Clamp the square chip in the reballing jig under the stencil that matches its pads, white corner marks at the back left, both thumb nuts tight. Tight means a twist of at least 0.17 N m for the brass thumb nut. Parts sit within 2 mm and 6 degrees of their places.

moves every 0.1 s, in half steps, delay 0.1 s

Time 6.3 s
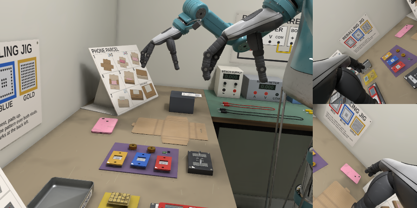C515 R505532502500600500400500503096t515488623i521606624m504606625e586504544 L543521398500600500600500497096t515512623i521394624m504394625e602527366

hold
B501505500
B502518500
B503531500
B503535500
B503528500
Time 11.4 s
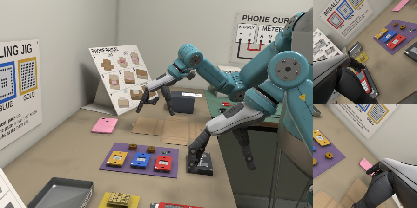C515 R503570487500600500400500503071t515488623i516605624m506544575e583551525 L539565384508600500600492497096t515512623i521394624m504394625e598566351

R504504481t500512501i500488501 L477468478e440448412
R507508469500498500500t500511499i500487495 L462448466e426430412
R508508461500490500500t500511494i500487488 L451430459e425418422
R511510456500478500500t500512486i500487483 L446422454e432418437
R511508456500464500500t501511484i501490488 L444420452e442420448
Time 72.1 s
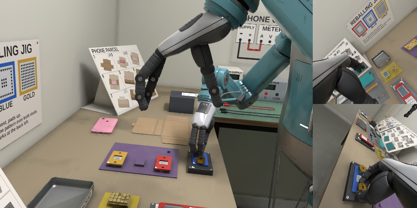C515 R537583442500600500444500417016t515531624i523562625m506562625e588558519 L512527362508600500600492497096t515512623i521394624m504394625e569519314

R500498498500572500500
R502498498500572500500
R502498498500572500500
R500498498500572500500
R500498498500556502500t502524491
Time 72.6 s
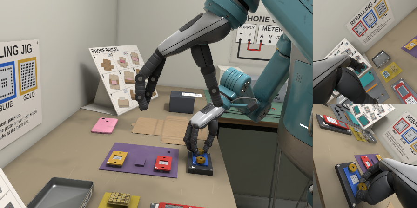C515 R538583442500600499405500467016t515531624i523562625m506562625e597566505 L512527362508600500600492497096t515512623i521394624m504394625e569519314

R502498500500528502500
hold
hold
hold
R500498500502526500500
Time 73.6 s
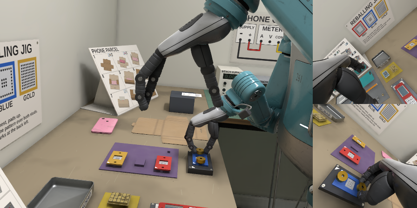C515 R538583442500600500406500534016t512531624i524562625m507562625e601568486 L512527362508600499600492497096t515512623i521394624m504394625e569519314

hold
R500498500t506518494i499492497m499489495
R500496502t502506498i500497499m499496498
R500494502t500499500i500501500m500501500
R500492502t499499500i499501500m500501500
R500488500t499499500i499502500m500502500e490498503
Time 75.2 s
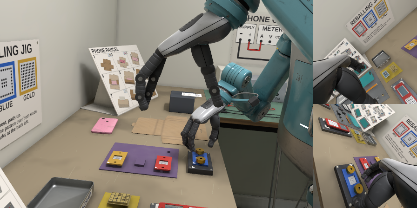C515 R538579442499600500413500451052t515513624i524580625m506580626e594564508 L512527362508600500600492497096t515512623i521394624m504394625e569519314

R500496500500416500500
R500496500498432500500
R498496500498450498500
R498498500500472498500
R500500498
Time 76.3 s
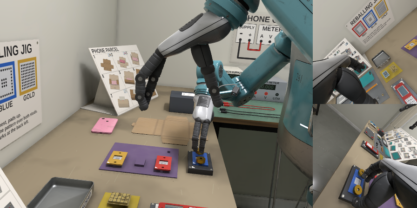C515 R538578442500600500467500406052t515513624i524580625m506580626e583554519 L512527362508600500600492497096t515512623i521394624m504394625e569519314

R500514500i500495500m500495500
R500516500t500504500i500495500m500495500
R500516500t500504500i500495500m500495500
R500512500i500495500m500495500
R500508500t500504500i500495500m500495500
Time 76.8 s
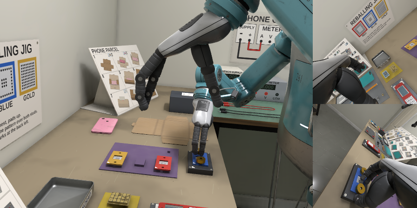C515 R538581442501600500467500406037t515520624i524572625m506572626e584555519 L512527362508600500600492497096t515512623i521394624m504394625e569519314

Rt500504500i500495500m500495500
Rt500504500i500495500m500495500
Rt500504500i500495500m500495500
Rt500504500i500495500m500494500
Rt500505500i500495500m500494500
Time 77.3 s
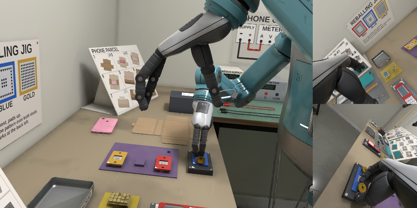C515 R537582442500600500467500406024t515526624i524565625m506565626e584555519 L512527362508600500600492497096t515512623i521394624m504394625e569519314

Rt500505500i500495500m500500499
Rt500504499i500498499m500497498
Rt501514495i499494497m500492496
Rt501518494i498491497m500489496
Ri498491497
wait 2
R500498500500526500500
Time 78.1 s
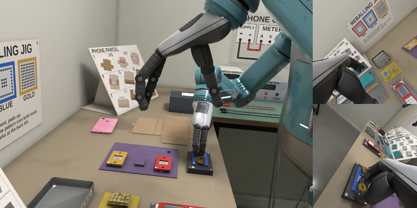C515 R537583442500600500466500406017t516530624i524561625m507562625e584555519 L512527362508600500600492497096t515512623i521394624m504394625e569519314

R500498500500550500500
R500498500500562500500
R498498500500558500500
R498498500500538502500t506519494i499491497m499488495
Rt507522493i498490497m499486494
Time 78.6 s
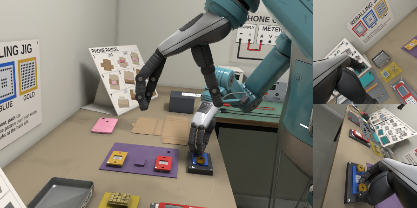C515 R538582442501600499433500426016t512530624i524560625m507563626e591560516 L512527362508600500600492497096t515512623i521394624m504394625e569519314

Rt508524491i498489496m498485493
hold
Rt507519494i498492497m499489495
Rt502506499i499497499m501497499
Rt499499500i500501500m501501500
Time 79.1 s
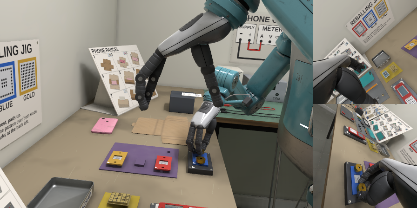C515 R538582442500600500429500430015t512530624i524560625m506562625e592561515 L512527362508600500600492497096t515512623i521394624m504394625e569519314

Rt500499500i500501500m501502500
Rt500499500i500502500m501502500
Rt500498500i500502500m500502500
Rt501495500i500507500m500506500
Rt502494500i499508500
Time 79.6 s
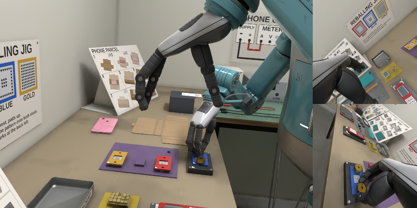C515 R537582442500600500429500430022t511527624i525563625m507565626e592561515 L512527362508600500600492497096t515512623i521394624m504394625e569519314

Rt503497500i499506500
hold
Rm499501499
hold
Rm499500500
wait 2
Rt501505500i500496500m500495500
hold
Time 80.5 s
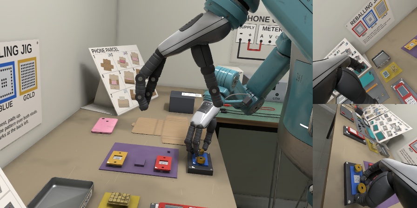C515 R537582442500600500429500430032t514523624i524570625m506570625e592561515 L512527362508600500600492497096t515512623i521394624m504394625e569519314

Ri500496500m500495500
Rt500504500i500496500m500495500
Rt500499500i500496500m500495500
Ri500496500m500495500
Ri500495500m500500499
Ri500495500m500500499
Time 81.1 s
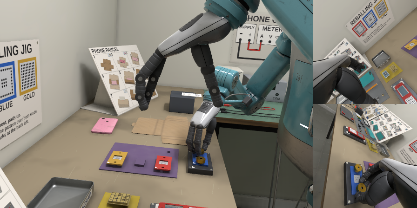C515 R537582442500600500429500430021t515526624i524563625m506562626e592561515 L512527362508600500600492497096t515512623i521394624m504394625e569519314

Rt501504499i500498499m500496498
Rt501513497i499495498m500492498
Rt502518495i498493497m500490496
Rt502519495i498491497m499489496
hold
hold
R500500502
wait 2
R500500500500528498500t501521493i498490496m500487494
R500500500500554498500t502524491i498488495m500486493
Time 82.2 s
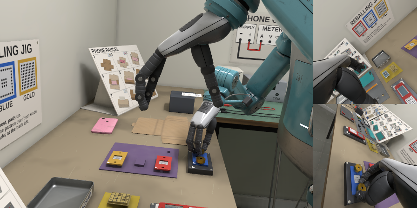C515 R537582442500600500429500430017t516529624i524561625m505561625e592561515 L512527362508600500600492497096t515512623i521394624m504394625e569519314

R500500500500566500500t501522492i498489496m500486494
R500500502502564500500t503522492i498490497
R500500502500542500500t505524491i498490496m499486493
Ri497489496m499484492
Rt508524491
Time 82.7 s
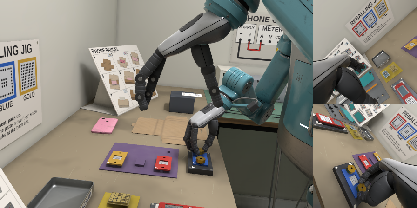C515 R537582442501600499404500471015t511530623i524560625m506562626e598566503 L512527362508600500600492497096t515512623i521394624m504394625e569519314

hold
Rt506518494i498491497m500488495
Rt502506498i500497499m500496498
Rt500499500i501500500m500501500
Rt500499500i500501500
Rt500499500i499502500m500501500
Rt500498500i499502500m500502500
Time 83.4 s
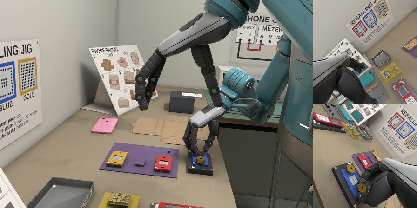C515 R537582442500600499404500472019t511528623i525562625m506564626e598566503 L512527362508600500600492497096t515512623i521394624m504394625e569519314

Rt501495500i500506500m500507500
Rt503494501i500508500
Rt503497501
Rt503499500i500503500
Rt502500500
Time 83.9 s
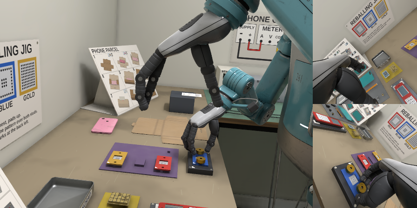C515 R537582442500600499404500472032t514523624i524571625m506571626e598566503 L512527362508600500600492497096t515512623i521394624m504394625e569519314

hold
hold
Rm501500499
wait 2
R500490498t500494500i500506500m500506500
R500480498t500490500i500510500m500510500
R499478494502494500500
R499484490502486500500
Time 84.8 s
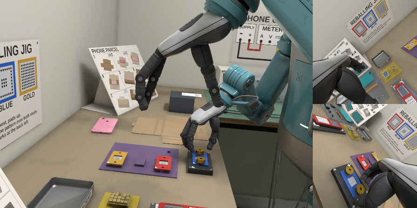C515 R537580441500600499404500471046t515516624i524578625m507578625e597566502 L512527362508600500600492497096t515512623i521394624m504394625e569519314

R498488486500468500500
R498494486500448500500
R498496486500430500500
R498498484500416500500
R498498484498408498500
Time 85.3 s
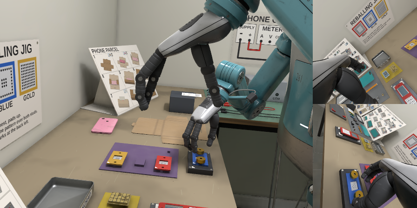C515 R537577438500600501425501433052t515513624i524580625m507580625e590563507 L512527362508600500600492497096t515512623i521394624m504394625e569519314

R498500486498406498500e446464522
R498500486498406498500e444464504
R498502484500404500500e438464489
R498500484500404500500e435462473
R498500484500406498500
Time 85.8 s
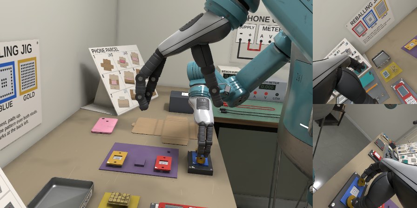C515 R537578434500600501502501400052t515513624i524580625m507580625e576553511 L512527362508600499600492497096t515512623i521394624m504394625e569519314

R498500484500412498500
R498502484498418500500e444456450
R498500484498434500500e453456461
R498500484500454500500e460460470
R498502484500474500500e473470479
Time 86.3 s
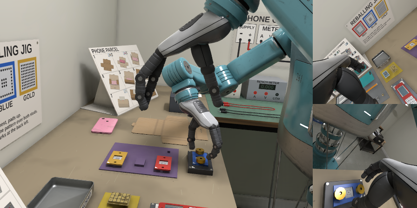C515 R536578429500600500567500426052t515513624i524580625m507580625e561543500 L512527362508600499600492497096t515512623i521394624m504394625e569518314

R498502486500490500500e485482488
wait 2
R500500500
hold
Rt500503500i500497500m500498500
R500506500t500506500i500495500m500495500
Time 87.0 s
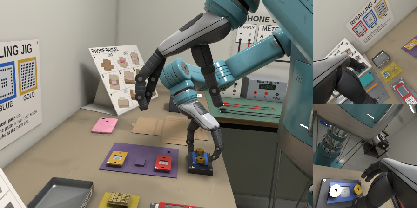C515 R536578427500600500572500431052t515513624i524580625m507580625e557538497 L512527362508600500600492497096t515512623i521394624m504394625e569519314

R502510500
R502514500t500504500i500495500m500495500
R500516500t500504500i500495500m500496500
R500516500i500495500m500496500
R500514500t500503500i500495500m500496500
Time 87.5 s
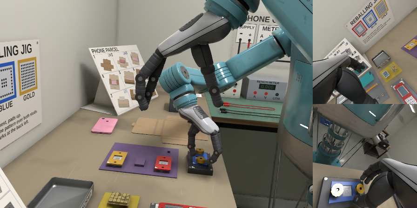C515 R536581427500600500572500431038t515520624i524572625m507573625e558539497 L512527362508600500600492497096t515512623i521394624m504394625e569519314

Rt500504500i500496500m500496500
Ri500495500m500496500
Rt500504500i500496500m500496500
Rt500504500i500495500m500496500
Rt500504500i500495500m500496500
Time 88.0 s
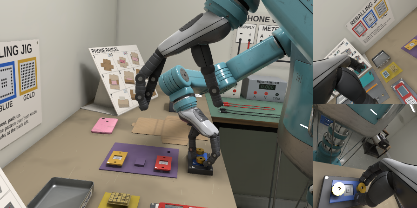C515 R536582427500600500572500431026t515525624i524565625m507567625e558540497 L512527362508600500600492497096t515512623i521394624m504394625e569519314

Rt500504500i500495500m500496500
Rt500501500i500495500m500496500
Rt500499500i499500500m500496500
Rt500502500i499498500m499500500
Rt501513497i499494498m499496498
Rt502523493i498489496m499492496
Rt502521493
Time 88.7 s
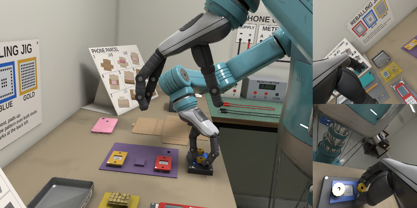C515 R536582427500600500572500431019t515528624i524561626m506562625e558540497 L512527362508600500600492497096t515512623i521394624m504394625e569519314

Ri498489497m500491497
Rt502521493i498488496m500490496
Rt502523492i498487495m500489495
Rt502524492
R500500498500504500500t502525491i497487495m500489495
R500500498500526500500t502528490i497487495m499488495
R500500498500552500500t502528489
R500500498500566500500
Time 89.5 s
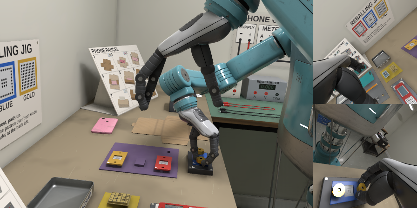C515 R536583427500600500567500426016t515529624i524559625m506562625e559541499 L512527362508600500600492497096t515512623i521394624m504394625e569519314

R500500498500568500500
R500500498500568500500
R500500498498568502500
R500500498498568502500
R500500498500568500500
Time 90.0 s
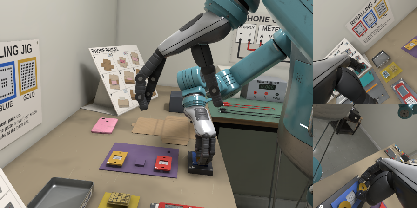C515 R536583427500600501513500401015t514530624i525559625m505562625e568547509 L512527362508600500600492497096t515512623i521394624m504394625e569519314

R500500498500568500500
R500500498500566500500
R500500500500566500500
R498500500500568500500t505526490i496486495m501487494
R498500500500568502500
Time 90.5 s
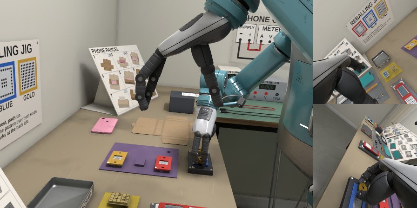C515 R536583427501600500454500411015t513531624i525559625m505562625e577554511 L512527362508600500600492497096t515512623i521394624m504394625e569519314

R500498500502568502500t505523492i497487496m500488495
R500500500502568500500t504521493i498488496m500489496
R500500500500564500500t503520493
R500500500500540500500t503521493m500488495
Rt503519494i497489496m499489495
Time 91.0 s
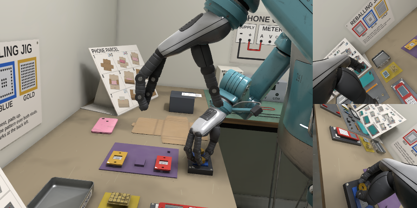C515 R536583427500600500411500454015t514530624i525559626m506563625e585562500 L512527362508600500600492497096t515512623i521394624m504394625e569519314

R500500502t504518494i497490496
Rt504520494i497489496
R500500502502504500500t504524492i497487495m500487494
R500500502502526500500t504526490i496486494m500486493
R500500502500548500500
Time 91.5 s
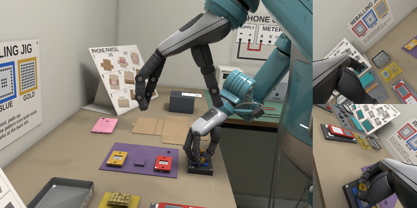C515 R536583427500600500408500461015t514531624i525559626m506563625e586563498 L512527362508600500600492497096t515512623i521394624m504394625e569519314

R500500502500560500500
R500500502502558500500
R502500502502538502500
hold
hold
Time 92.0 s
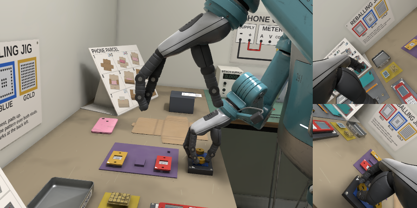C515 R536583427500600500400500503015t512531624i524560625m506563625e590565486 L512527361508600500600492497096t515512623i521394624m504394625e569519314

Rt508525490i497485494m499485493
R500500502500504498500
R500500502500518498500
R502500502500534500500e493494475
R502500502502544500500e477488476
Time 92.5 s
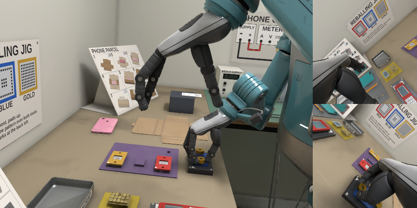C515 R536583427500600500400500509015t513531624i524560625m506563625e591565484 L512527362508600500600492497096t515512623i521394624m504394625e569519314

R502500502502544500500e469484479
R502500502500528500500
hold
hold
R502498502t507519494i498488496m500489496e490496503
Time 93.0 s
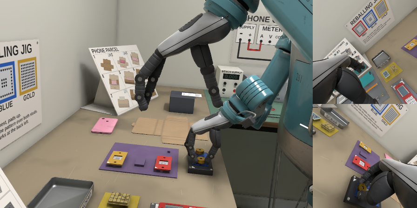C515 R536583427499600500407499536015t512531624i524560625m506563625e586563480 L512527362508600500600492497096t515512623i521394624m504394625e569519314

R500496500t502507499i499496499m500496499e485494506
R500494500t500499500i500501500m500501500e486494504
R500492500500500500500t500499500
R502488500500498500500t500499499i500502499m500502499
R500488500500492500500t500498500i499502500m500502500e506502497
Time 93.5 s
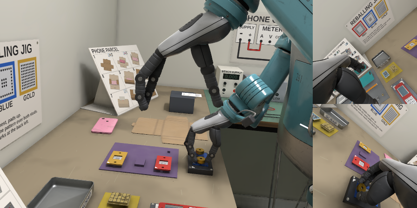C515 R536582427499600500407499536019t512529624i524562626m506565626e584562481 L512527362508600500600492497096t515512623i521394624m504394625e569519314

R500490500500472500500t501495500i500507500m500505500
R500494500500448500500t502490500i500512500m500510500
R500498500500424500500t502486501i500516500m500514500
R500498500500408498500t502489501m500510500
R500496502500400498500i500506500e470476594
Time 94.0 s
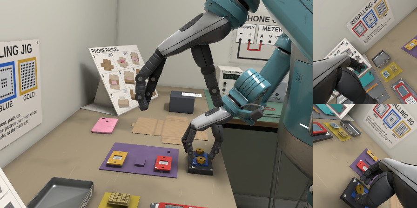C515 R536580427499600500400499502040t513519624i524574626m507575625e584562489 L512527362508600500600492497096t515512623i521394624m504394625e569519314

R500496502500398500500t501498500
R500496500500398500500
R500496500500400498500
R498496502498414498500
R496496502498434498500
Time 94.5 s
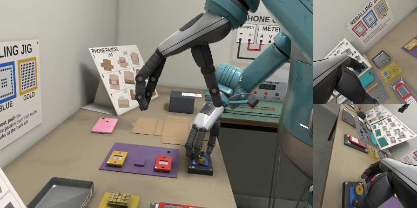C515 R536579427499600501438501422051t515514625i524580626m507580625e575553510 L512527362508600500600492497096t515512623i521394624m504394625e569519314

R498496502498460498500
R498496502500482498500
hold
R500500500
hold
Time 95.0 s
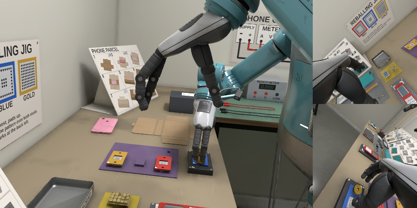C515 R536578427500600500467500406051t515514625i524580626m507580625e570548514 L512527362508600500600492497096t515512623i521394624m504394625e569519314

hold
R500506500t500503500i500497500m500497500
R500510500t500506500i500495500m500495500
R502514500i500495500m500495500
R502516500t500505500i500494500m500495500
R500516500t500505500i500494500m500495500
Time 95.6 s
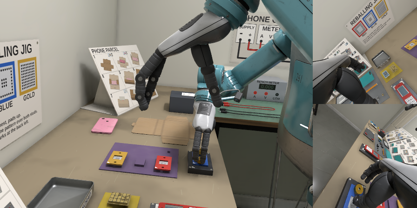C515 R536580427500600500467500406043t515518625i524576626m506576625e571548514 L512527362508600500600492497096t515512623i521394624m504394625e569519314

R500514500i500494500m500495500
Rt500505500i500494500m500495500
R500504500t500505500i500494500m500495500
Rt500505500i500494500m500495500
Rt500505500i500494500m500495500
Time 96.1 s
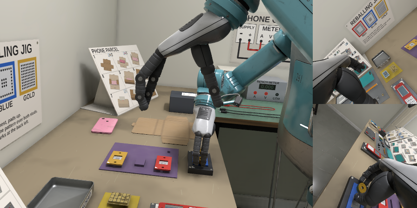C515 R536582427500600500467500406028t515525625i524567626m506568625e572549514 L512527362508600500600492497096t515512623i521394624m504394625e569519314

Rt500506500i500494500m500495500
Rt500505500i500494500m500495500
Rt500505499i499496499m500498499
R500500500t502516495i498492497m500493497
Rt503526489i497487494m499489494
Rt503529488i497486494m499487494
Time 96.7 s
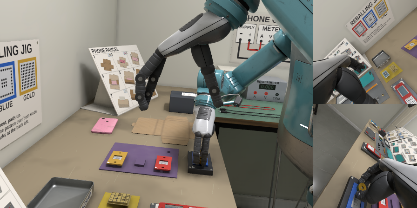C515 R536583427500600500467500406016t515530624i524561626m506563625e572549514 L512527362508600500600492497096t515512623i521394624m504394625e569519314

Rt504529488i497484494m499486494
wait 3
R500498498500526500500
R500498498500550500500
R498498500500562500500
R496498500500560502500
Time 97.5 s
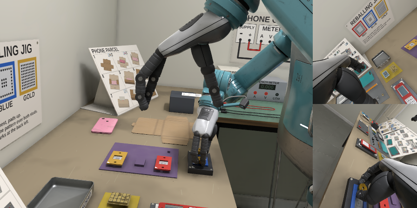C515 R537583427501600500446500416015t514531624i523559625m506563625e574552513 L512527362508600500600492497096t515512623i521394624m504394625e569519314

R496498502500538502500i498488495m499485493
hold
R494498503500504500500
hold
hold
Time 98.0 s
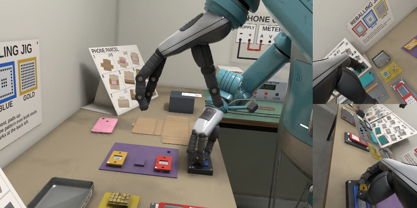C515 R537583427501600499429500430014t512531624i524557625m506564626e578556509 L512527362508600500600492497096t515512623i521394624m504394625e569519314

R494498503502526500500t508528489m500483493
R496498502502550500500
R496498502500562502500
R496498502500560502500
R496498504500540500500t511528489m499483492
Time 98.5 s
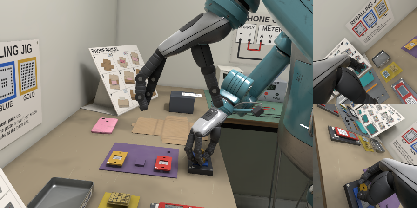C515 R536583427500600499410500457015t510531624i525558625m507564626e582560503 L512527362508600500600492497096t515512623i521394624m504394625e569519314

R498498502502516500500
hold
hold
R498500504500526500500
R496500504500550500500
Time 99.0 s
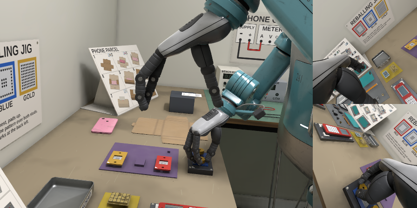C515 R536582426500600499405500470014t517532624i524558625m507564626e583561499 L512527362508600500600492497096t515512623i521394624m504394625e569519314

R497500506502562500500t503526489m498482491e512508444
R499500510504560500500t495517493i498490497m498480490
R505502511504538500500t493509497i498491497m498486494
Rt493510496i498490496
Rt493511495i498489495m498485493
